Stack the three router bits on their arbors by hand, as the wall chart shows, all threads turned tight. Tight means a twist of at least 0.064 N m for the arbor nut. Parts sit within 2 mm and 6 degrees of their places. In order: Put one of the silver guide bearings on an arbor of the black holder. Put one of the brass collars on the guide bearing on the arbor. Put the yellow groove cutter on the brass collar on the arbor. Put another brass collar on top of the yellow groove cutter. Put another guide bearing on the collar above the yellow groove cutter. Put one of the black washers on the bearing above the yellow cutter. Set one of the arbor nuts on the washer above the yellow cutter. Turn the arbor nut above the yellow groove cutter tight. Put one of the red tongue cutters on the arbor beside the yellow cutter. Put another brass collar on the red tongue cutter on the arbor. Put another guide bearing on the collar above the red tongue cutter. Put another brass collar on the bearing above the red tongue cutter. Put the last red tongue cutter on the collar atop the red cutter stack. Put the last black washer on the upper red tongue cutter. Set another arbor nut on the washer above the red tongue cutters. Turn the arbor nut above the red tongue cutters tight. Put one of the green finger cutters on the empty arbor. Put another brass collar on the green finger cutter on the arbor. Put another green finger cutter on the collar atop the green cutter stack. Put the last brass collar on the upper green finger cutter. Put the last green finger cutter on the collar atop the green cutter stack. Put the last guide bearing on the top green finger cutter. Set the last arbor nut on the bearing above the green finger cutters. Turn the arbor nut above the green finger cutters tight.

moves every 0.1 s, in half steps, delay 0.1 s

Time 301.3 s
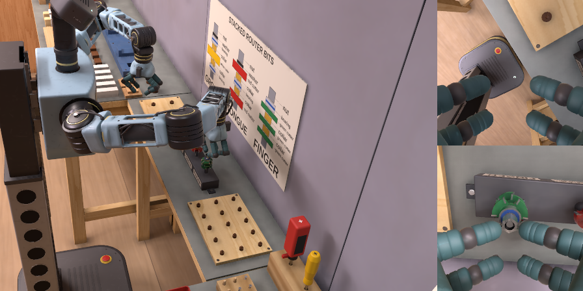C535 R515735579500600500438500579013t519486609i519515609m481514609r481486609e493665507 L449717642497600501598503479031t519523609i519476609m481477609r481523609e400668698

R479500511502350499500e504510507
R476500506500350500500e503512501
R476500501500352500500e502510499
R476498497500352500500e501510493
R476498492500356500500e500506491
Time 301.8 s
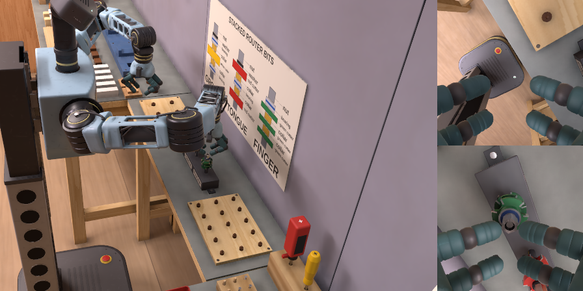C535 R511735581500600500402500480013t519486609i519515609m481514609r481486609e493667507 L449717642497600501598503479031t519523609i519476609m481477609r481523609e400668698

R479498490500378500500
R486500489500406500500
R492500493500444500500
R495500496500472500500
hold
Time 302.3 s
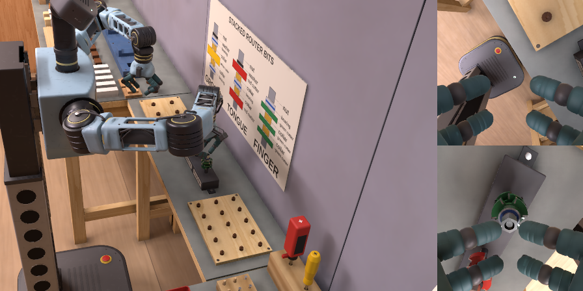C535 R508735579500600500434500425013t519486609i519515609m481514609r481486609e493668505 L449717642497600501598503479031t519523609i519476609m481477609r481523609e400668698

hold
hold
R499498498500502500500t500505500i500495500m500495500r500505500
R500498500500504500500
R500498500500508500500t500505500r500505500
R500500500500514500500t500505500i500495500m500495500r500505500
